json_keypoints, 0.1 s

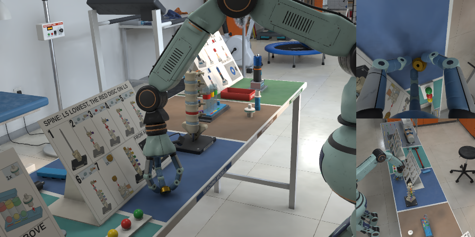R 442 289 23, -19 18 -96, -68 69 27, 27, tips 0 -17 144, 22 9 146, -22 9 145. Base. Camera -124 1202 590, 46 -83 -32, -88 -47 -5
{"arm": {"points": [464.7, 267.4, 138.3, 457.4, 273.4, 16.4, 425.8, 305.5, 28.9], "thumb": [0.0, -17.5, 143.9], "index": [21.6, 8.8, 145.5], "middle": [-21.7, 8.6, 145.5]}, "base": [0.0, 0.0, 0.000]}

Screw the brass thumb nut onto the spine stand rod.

{"arm": {"points": [467.2, 264.8, 137.8, 455.0, 275.7, 17.9, 433.2, 297.9, 26.4], "thumb": [0.0, -17.6, 143.7], "index": [14.0, 7.6, 142.8], "middle": [-14.1, 7.6, 142.8]}}
